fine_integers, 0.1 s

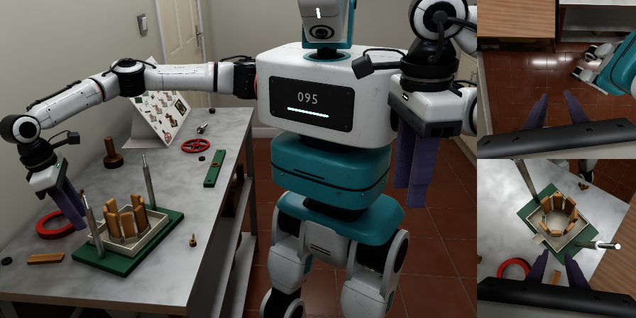R 510 -416 100, -21 11 -97, 60 80 -4, 41. L 294 265 304, 0 0 -100, -77 -64 0, 44. Base. Camera 840 403 641, -66 -59 -46, -63 77 -7
51002,-41576,10007,-9306,-27511,-497,4100,29388,26457,30358,28478,-13254,5,4366,0,0,0

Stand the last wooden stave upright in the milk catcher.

53796,-43065,8184,-11011,-28919,443,4334,29405,26457,30351,28479,-13253,4,4366,0,1,3
